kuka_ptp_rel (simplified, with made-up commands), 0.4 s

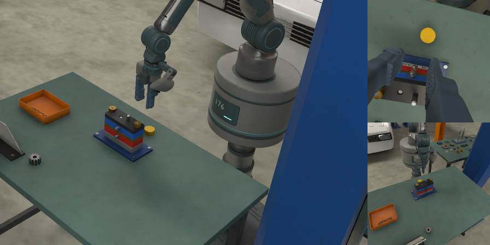R joints 5 29 116 -1 34 -11, 508 -45 147, 0 -1 -100, -11 99 -1, 38. Torso joints 244. Base. Camera 1520 1192 1170, -57 -60 -56, -77 63 12

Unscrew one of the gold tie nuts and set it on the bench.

PTP_REL {A1 -1.21, A2 1.04, A3 -4.80, A4 0.62, A5 3.85, A6 48.68}
